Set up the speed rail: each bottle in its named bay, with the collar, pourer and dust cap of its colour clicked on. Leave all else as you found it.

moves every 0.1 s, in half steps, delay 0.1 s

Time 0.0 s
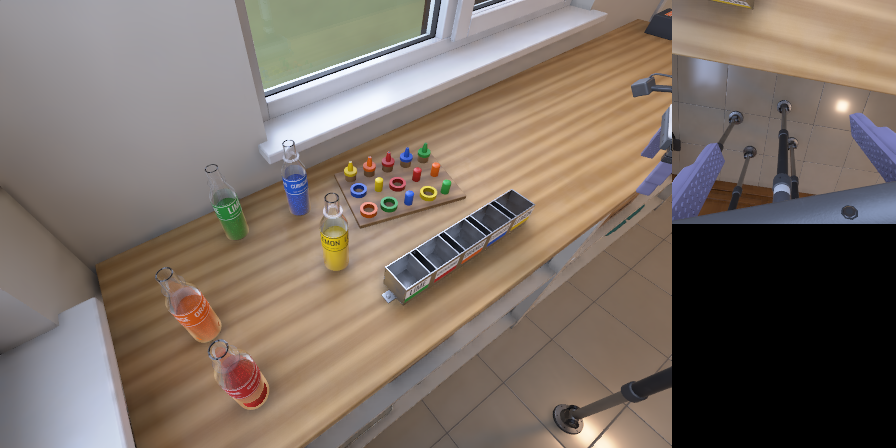C549 R639611371501600500555499584110e719584347

hold
R493500496e500484497
R479500491500498500500e494462498
R456500481500494500500e481452513
R431500471500490500500e460456539
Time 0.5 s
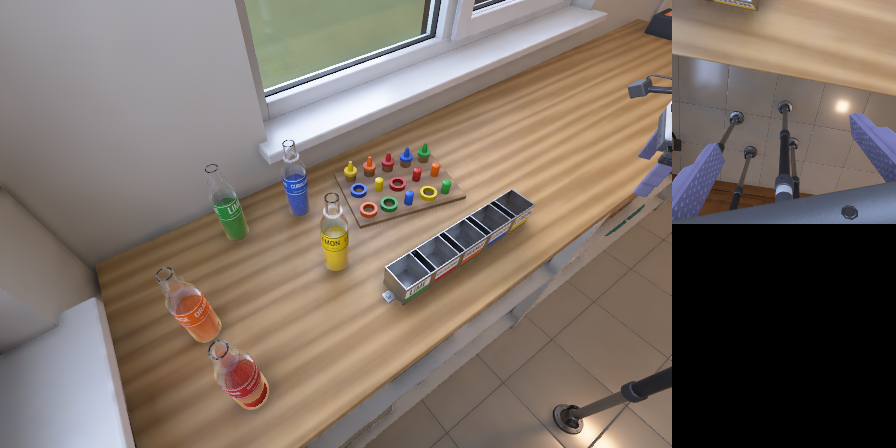C549 R634611369501600500553499585110e717577347

R412500466500488500500e440460559
R404500459499486502500e431464565
R402500458499486502500
R402500458500488503500
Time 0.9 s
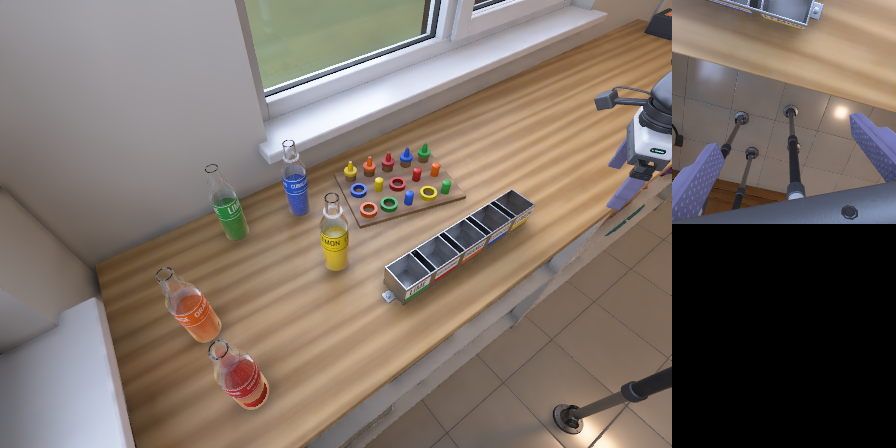C549 R615612362501600500545500589110e703569360

R403500461500488503500e401484566
R407500462500488500500
R423500467500490500500
R447500476499492502500
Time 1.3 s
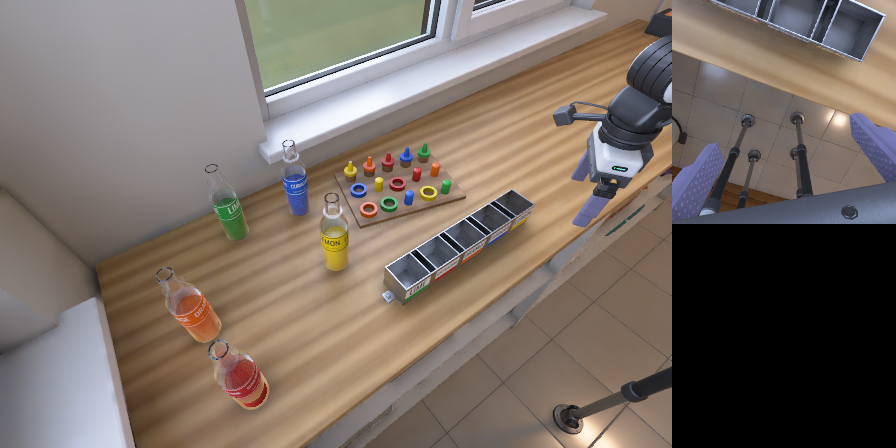C549 R596612354501600500538499593110e683565372

R472500487
hold
hold
hold
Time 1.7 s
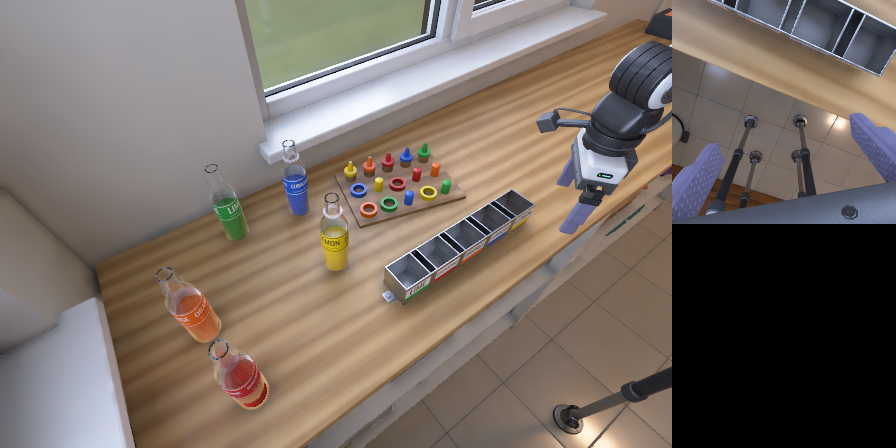C549 R593612353500600500536500593110e679564374

hold
R500486500
R500470500
R499462502
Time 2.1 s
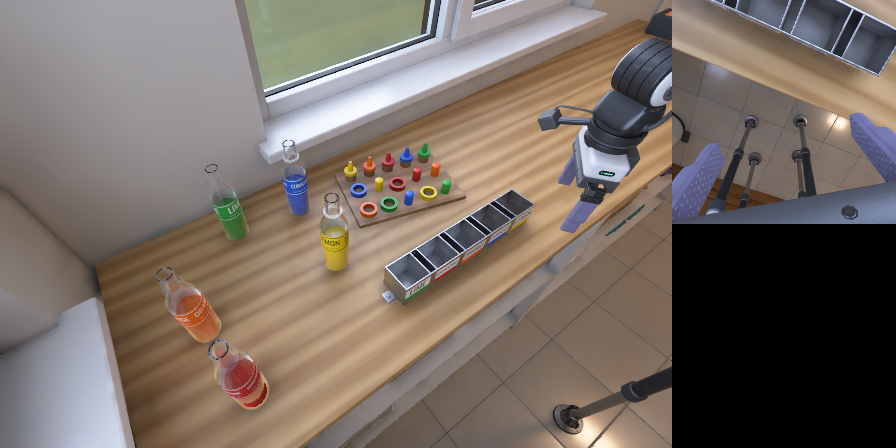C549 R593609353500600500536500593110e679563373

R500466500
R500480500
hold
hold
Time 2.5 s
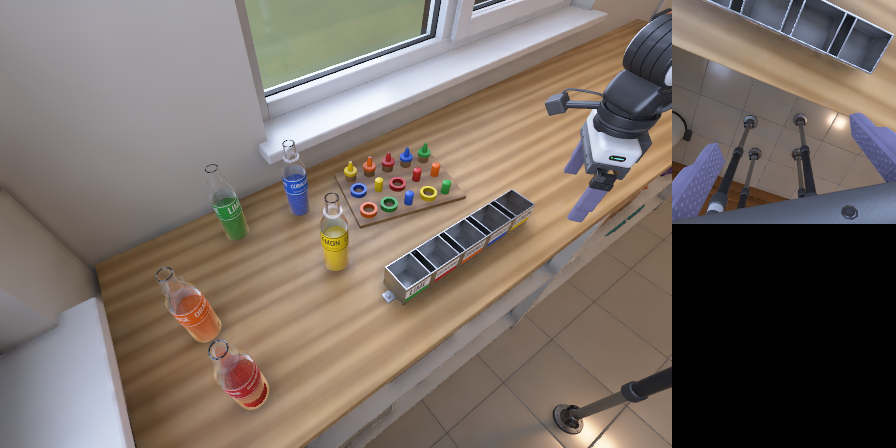C549 R593604353500600500536500593110e679562373

R500500500
B502502500
B505506499
B510512498
B514517496
B518521496
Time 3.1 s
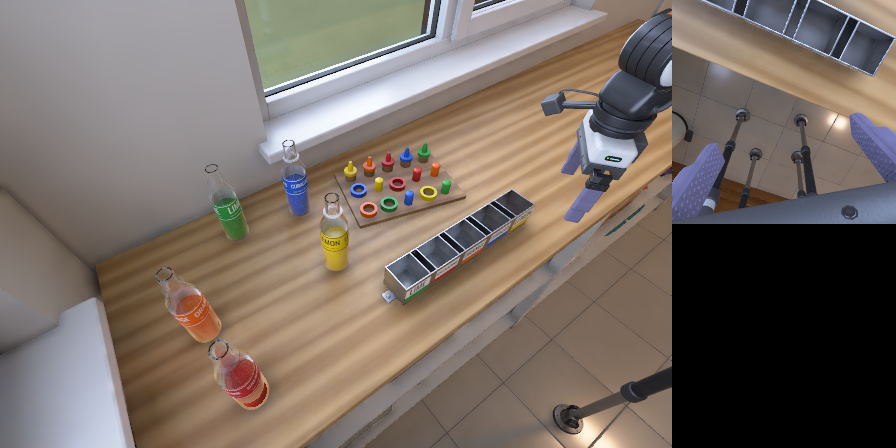C549 R589604352500600500536500593110e674562371

B521525495
R500500500 B524529495
B527533494
B530536493
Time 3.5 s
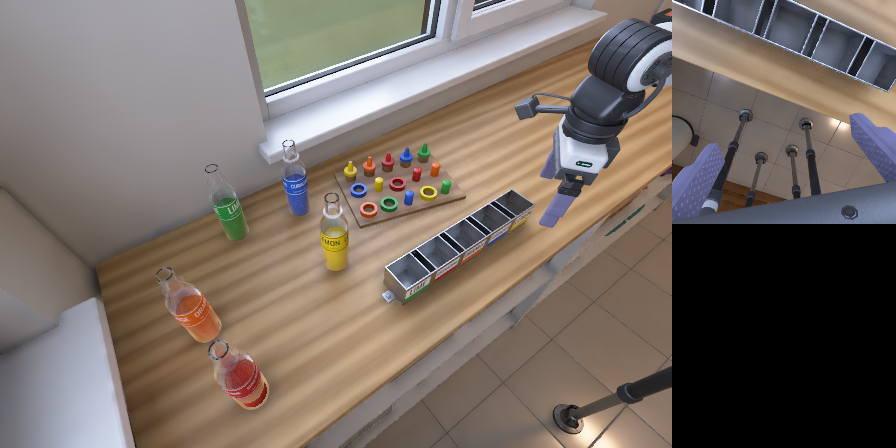C549 R577604349500600500538500593110e661562367

B532539492
B534541492
B536543492
B537544491
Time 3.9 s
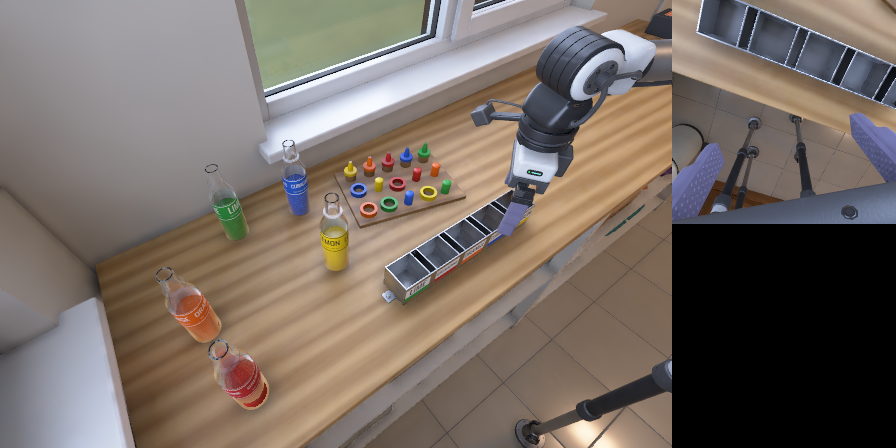C549 R559604346500600500540500592110e643562362

B538545491
B538545491
B538545492
B537545492
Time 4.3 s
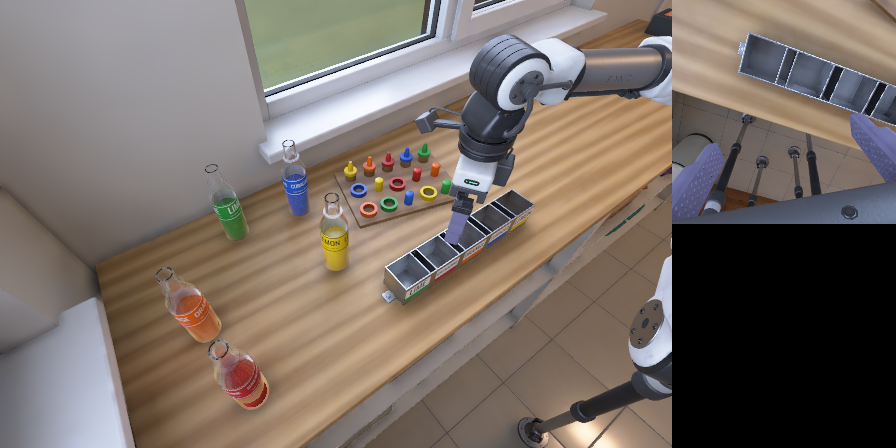C549 R537604342500600500542500591110e622562356

B536543492
B534541492
B532538492
B530536493
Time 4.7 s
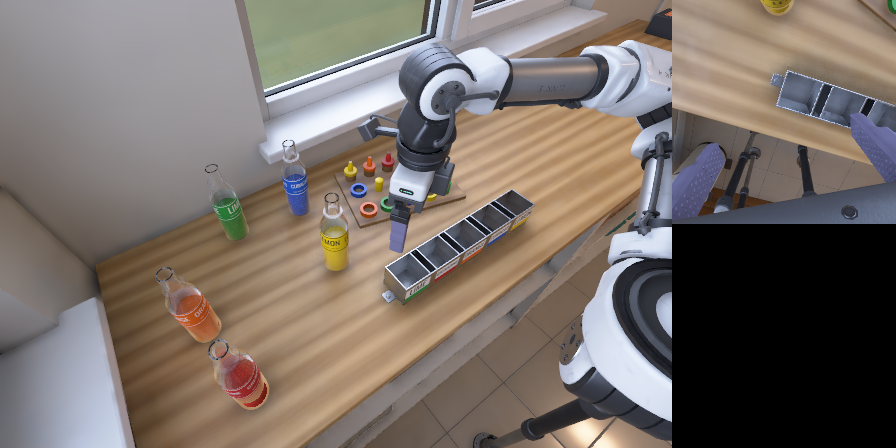C549 R517604339500600500544500590110e603562351

B528533494
B524529494
B521525495
B517521496
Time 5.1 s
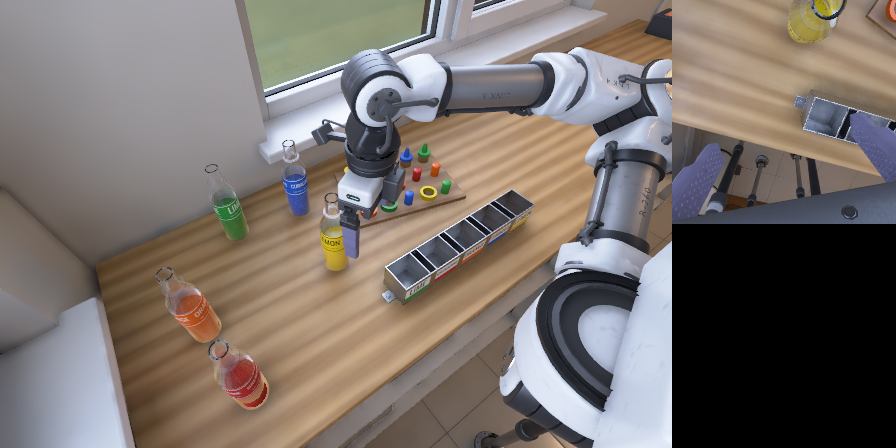C549 R502604338500600500546500589110e589562348

B514516497
B509512498
B505507499
hold
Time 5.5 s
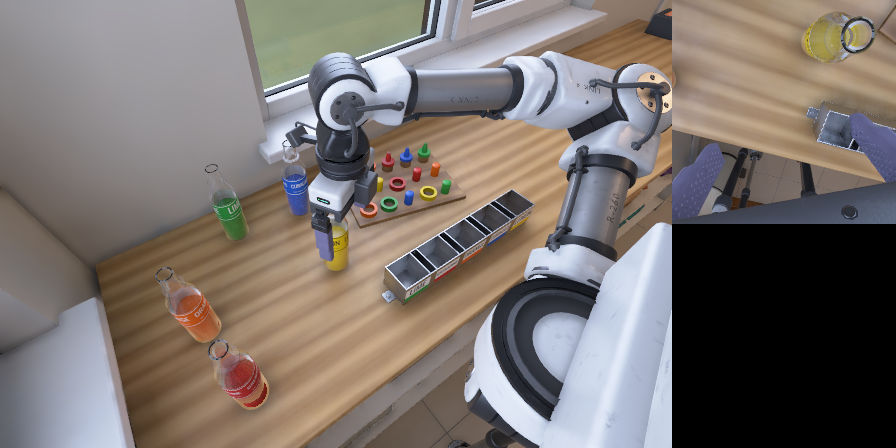C549 R495604337500600500547500588110e582562347

hold
hold
hold
hold
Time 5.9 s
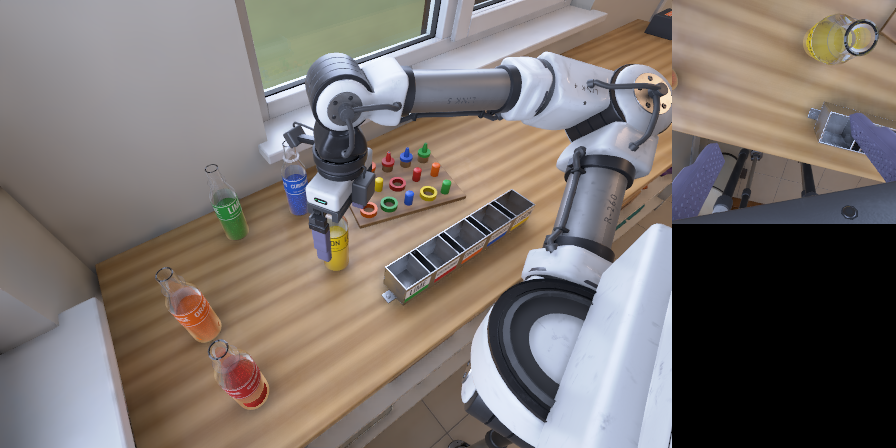C549 R495604337500600500547500588110e583562347

R494500513500502500460
R487500531500506500460
R473502558498510499460
R463502579500514497500
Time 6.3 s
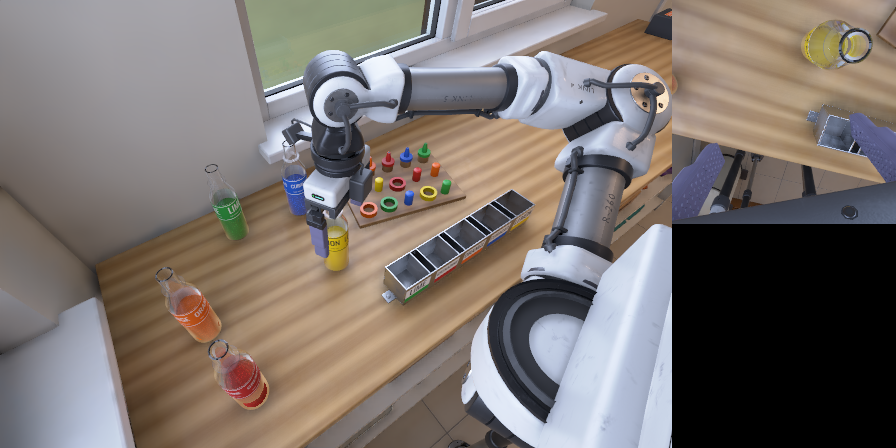C549 R493604341500600499549500587110e580562348

R457502592500516497460e455494520
R455502598500516497464e449494520
R454502599498516499500e445500522
R452502601500518500500e441502521
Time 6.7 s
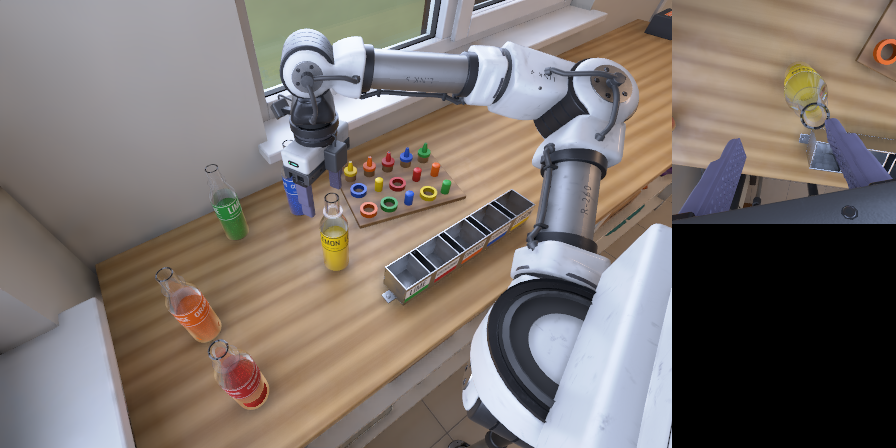C549 R484604360502600498558500581056e569561353

R452500601501518498500e437502520
R454500599501516498500e432502519
R454500599501516498500
R454502599501518498500
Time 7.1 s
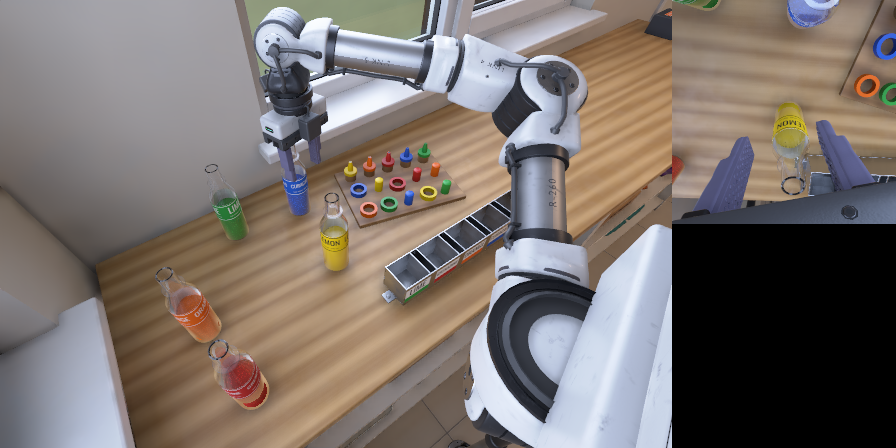C549 R475604380503600496568501574056e555562357

R453502597500518497500
R457502589500516497500
R468502570501512498500
R480500546
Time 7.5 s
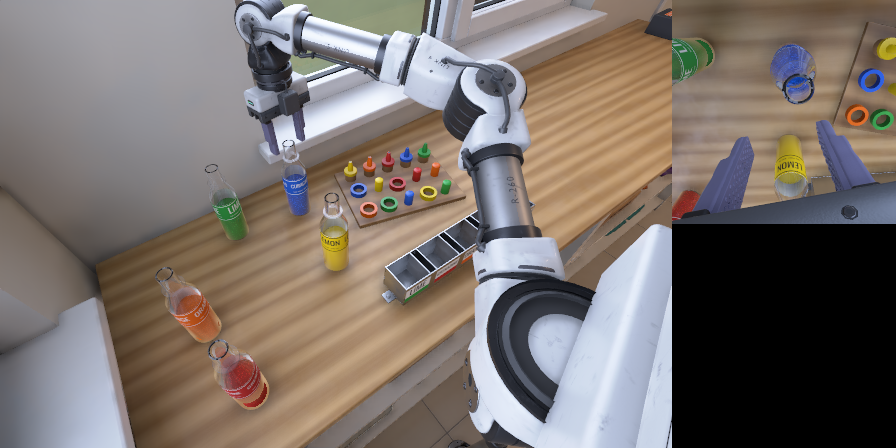C549 R466604399504600495576500565056e539564359

R489500522502504501500
hold
hold
hold
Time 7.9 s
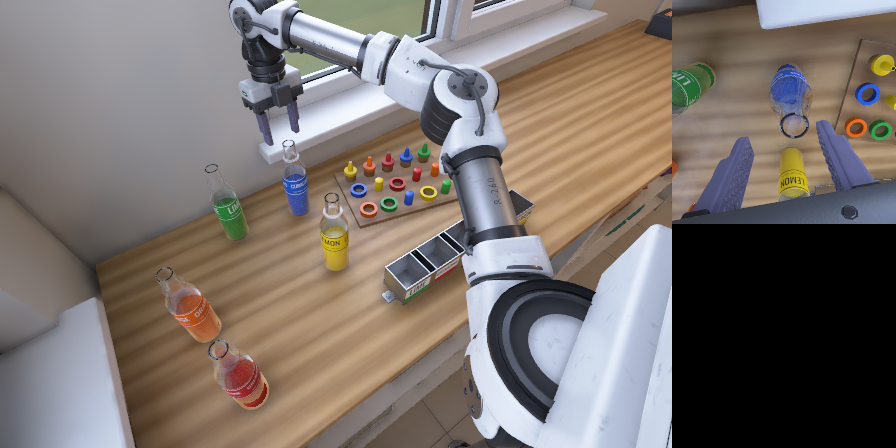C549 R464604403504600495578500563056e536565359

hold
R509508505
R516520508
R515540507
R505556504
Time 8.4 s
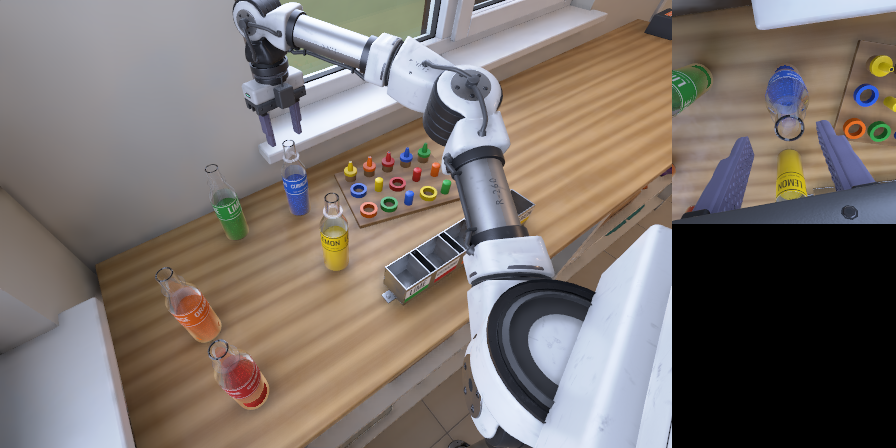C549 R466607404504600495578500563056e539567360

R500556500
R500540500501500498460
R500520500500500500460
R500508500500500500460
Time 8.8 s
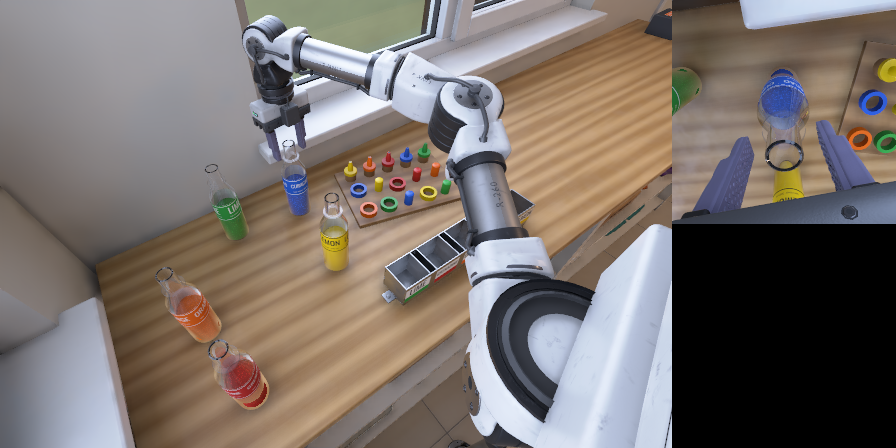C549 R466617405504600496578499563056e540571361

hold
R500500500500500500460
R500500500500500500470
hold
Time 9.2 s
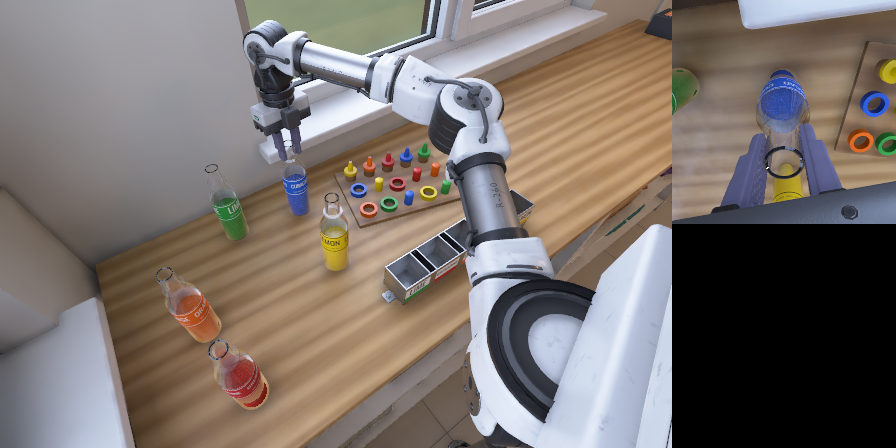C549 R466618405504600495578500563028e540571361

hold
hold
hold
hold
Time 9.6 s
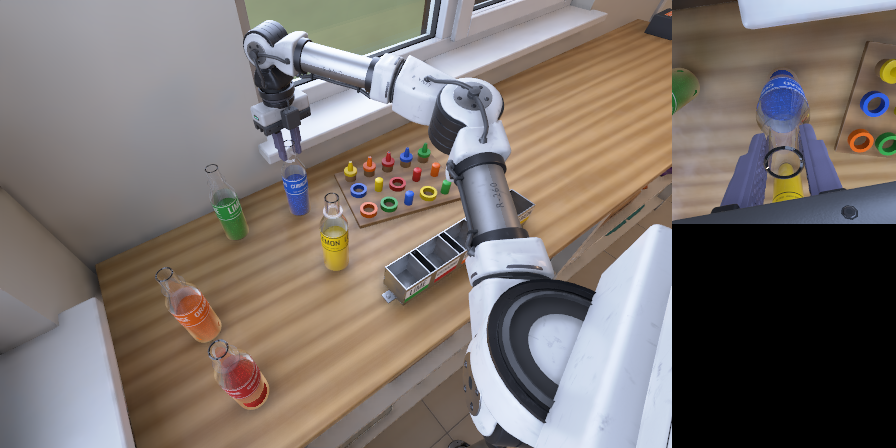C549 R466618405504600495578500563028e540571361

R500488500
R500470500
R500442500
R500416500
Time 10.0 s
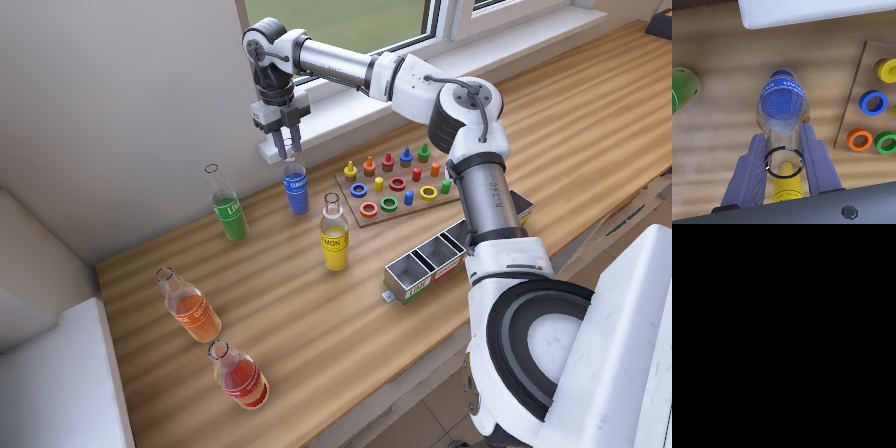C549 R466614405504600495578500563028e539569361

R500406500
R500410500
R498432499
R500456500
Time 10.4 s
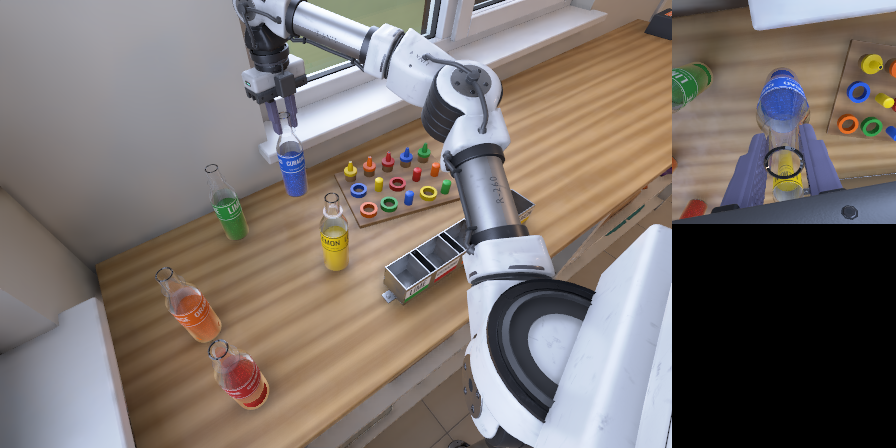C549 R466596405504600495578500563028e535561358

R500478500
hold
hold
hold
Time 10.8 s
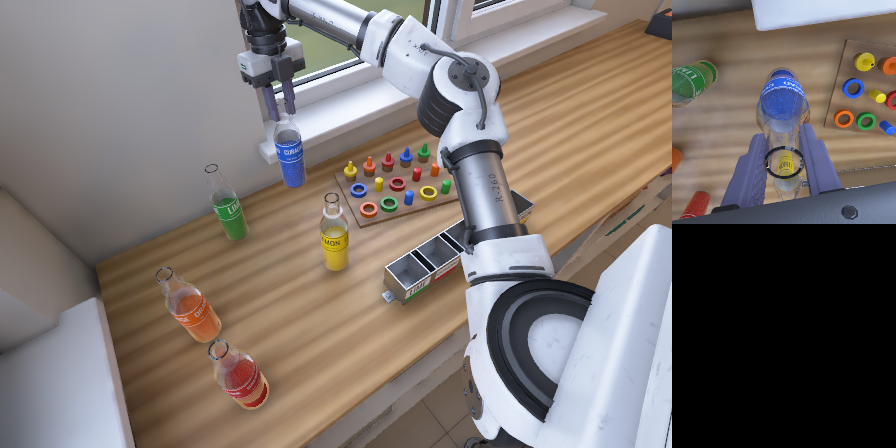C549 R466593405504600495578500563028e534560358

B498497496
B492490483
B484480466
B477473452
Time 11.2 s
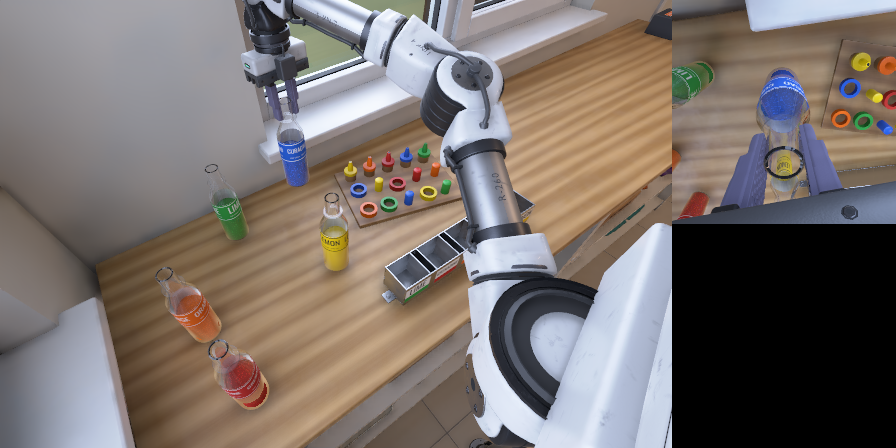C549 R473593408504600495579499561028e544560361

B475470447
B477472451
B482478462
B490488480
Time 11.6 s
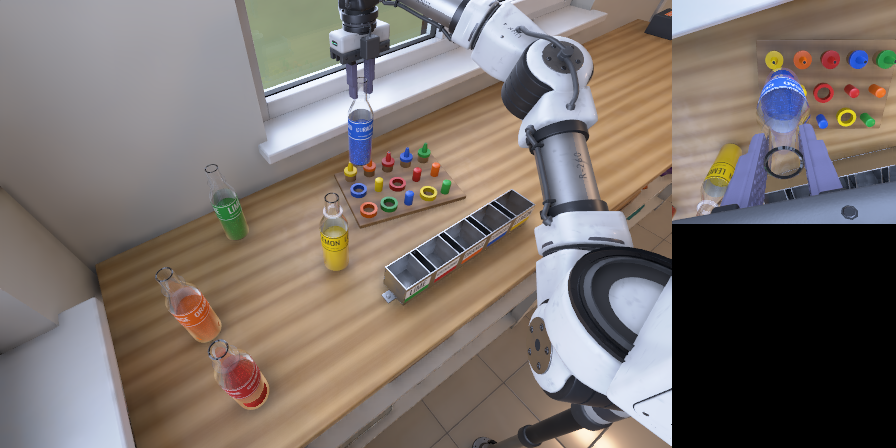C549 R516593426503600495587500549028e577560368

hold
hold
hold
hold
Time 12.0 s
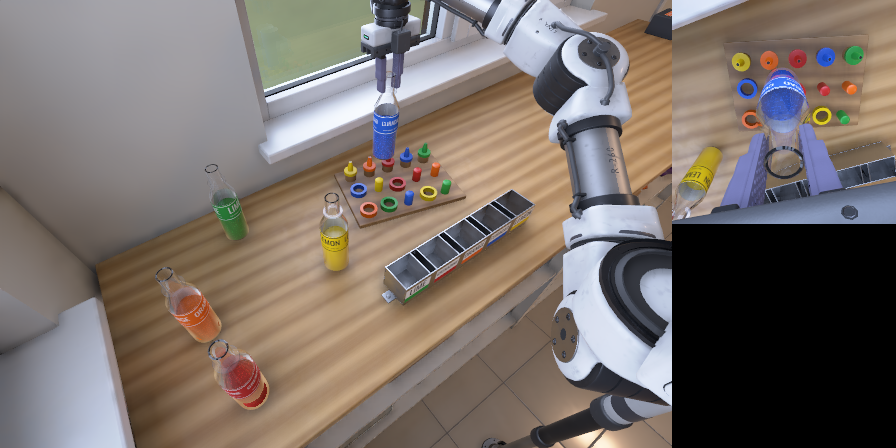C549 R521593427503600495588500547028e579560368

hold
hold
hold
hold
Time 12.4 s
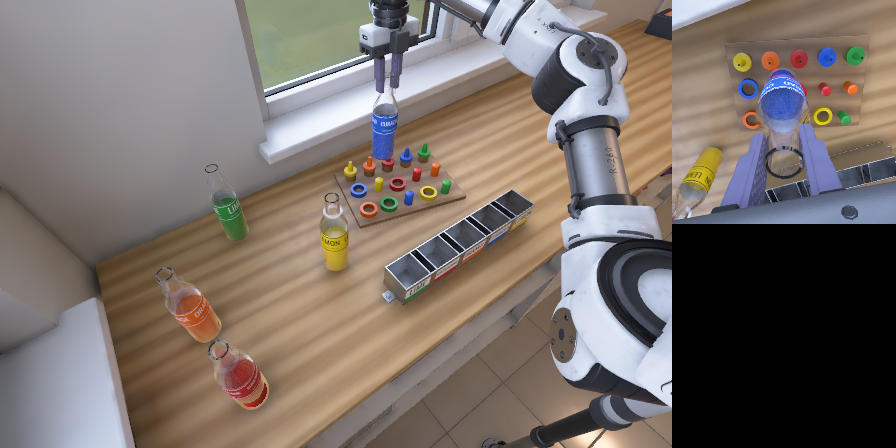C549 R521593427503600495588500547028e579560368

R512498489
R526498478500498500500
R549500460500494500500
R564502444500492500500
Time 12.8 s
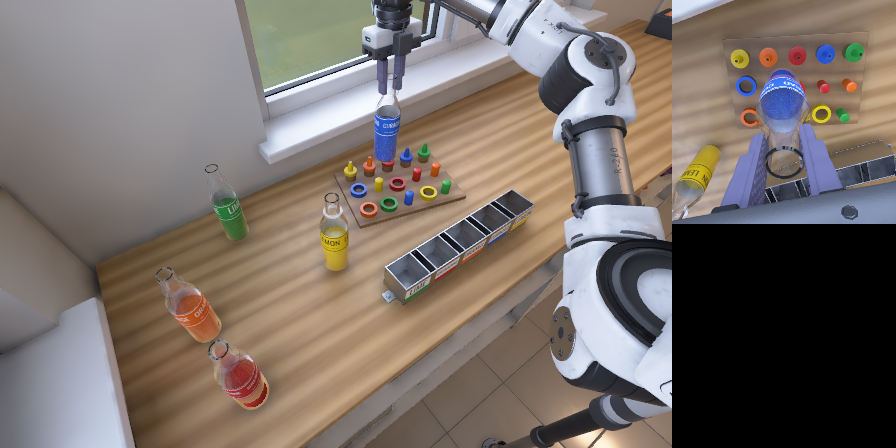C549 R525593424503600495588500548028e587560366

R576504433499492502500
R580502429499492502500
R583504428497492500500
R582504430498492499500
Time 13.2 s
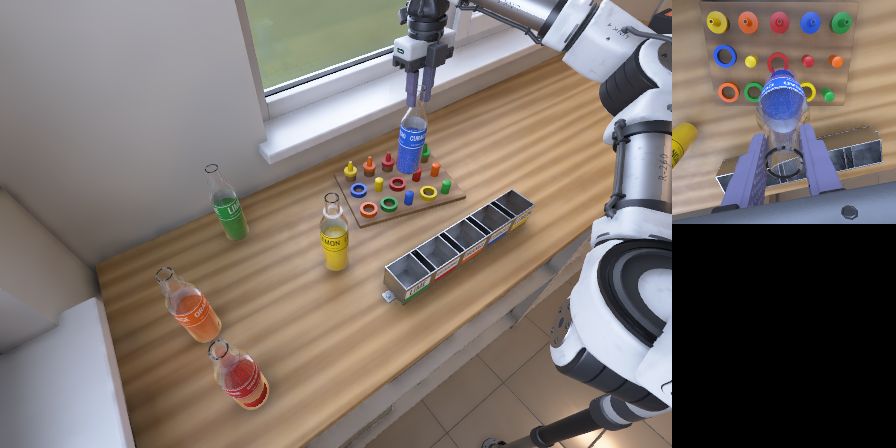C549 R540594410503600495585500553028e609560358

R582504430500492500500
R581504427499492502500e588502435
R583504428499492502500e582506433
R582504430500492500500
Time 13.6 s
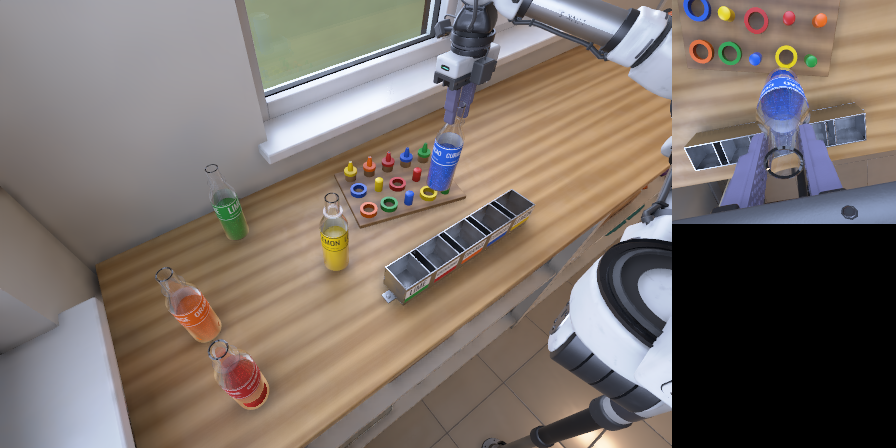C549 R557596396503600495582500558028e627561345

R579504430500492500500
R574504436497492500500
R557502451497494500500
R537500468500496500500
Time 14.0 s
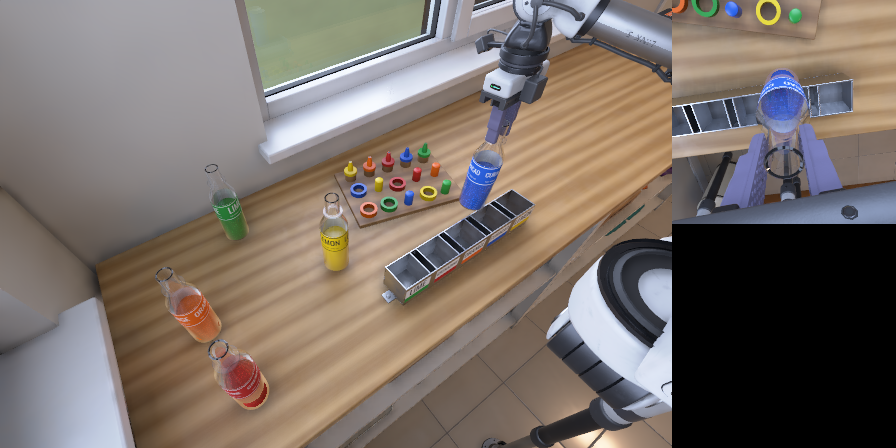C549 R572598382504600495578500562028e640565332

R517498486
R507498495
hold
hold
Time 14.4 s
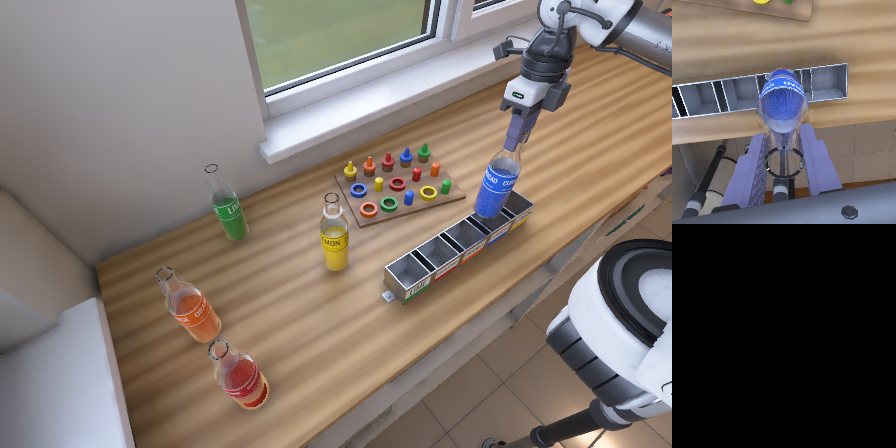C549 R576598379504600496577500563028e642566330

hold
hold
hold
R509502492
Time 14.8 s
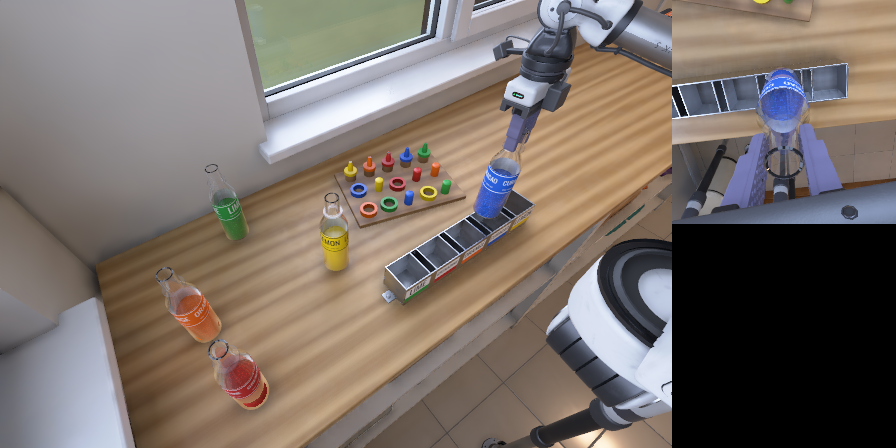C549 R576598379504600496578500563028e642566330

R518508484e515506479
R517514486e515508479
R509520492e510508488
R503522497
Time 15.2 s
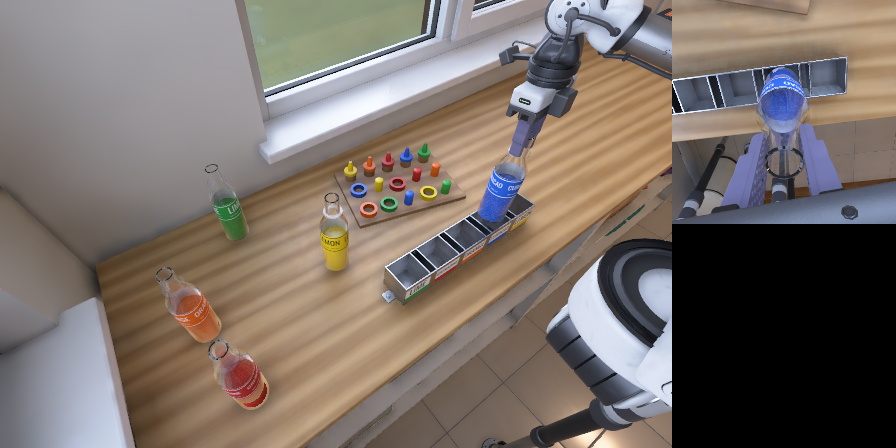C549 R579600377504600496578500563028e645568326

R501520498
R500510500
hold
hold
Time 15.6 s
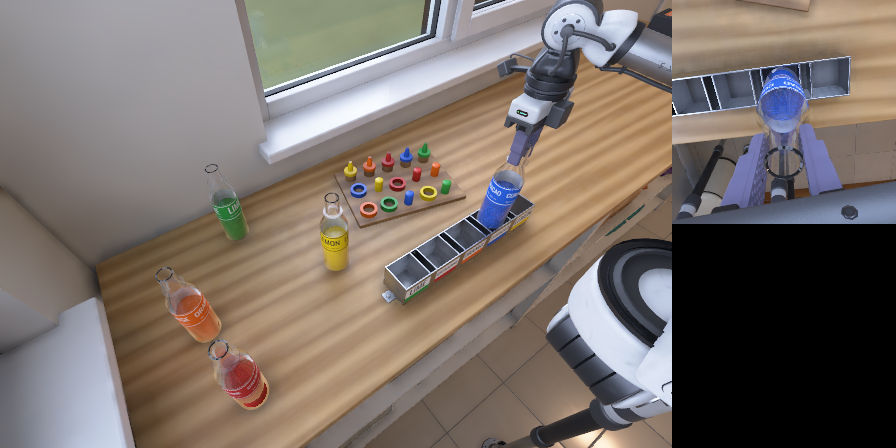C549 R579604377504600496578500563028e645570326

hold
R500508500
R500520500
R501534498
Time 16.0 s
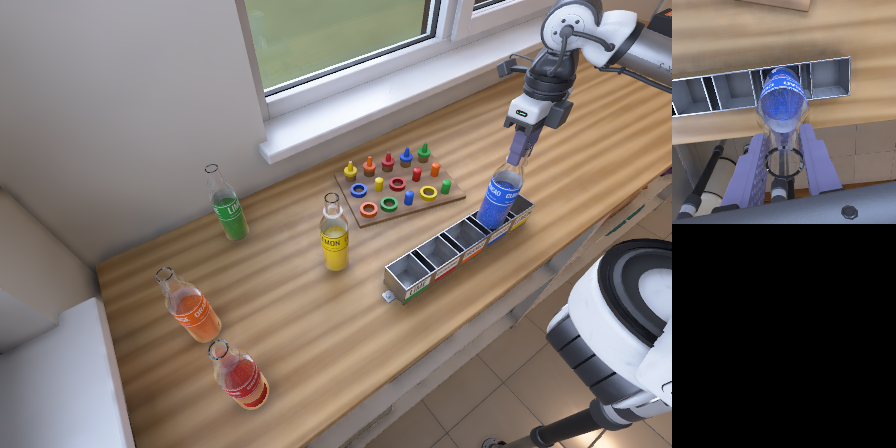C549 R579606377504600496578500563028e645571326

R500540500
R498536499
R498530499
R500520500
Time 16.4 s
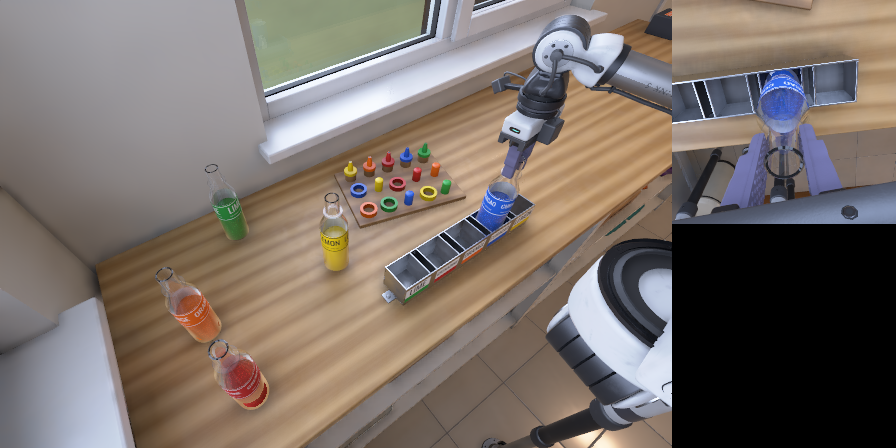C549 R579614377504600496578500563028e647575327

R500518500500500500528
hold
hold
hold
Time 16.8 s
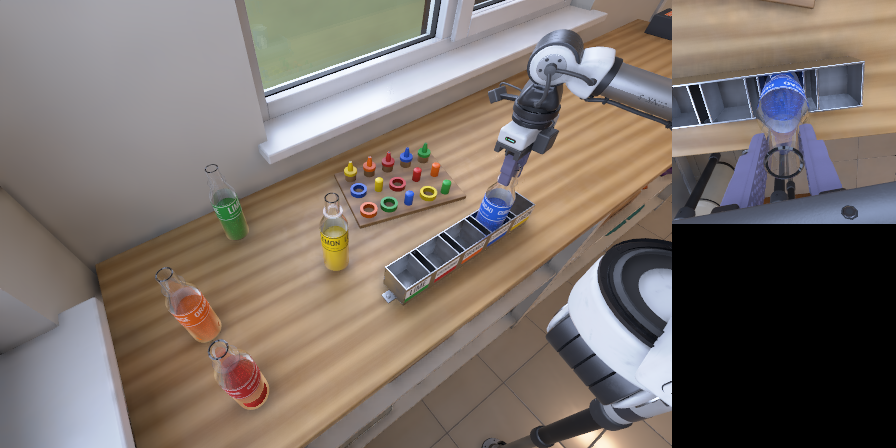C549 R579617377504600496578500563028e647577327

hold
hold
hold
hold
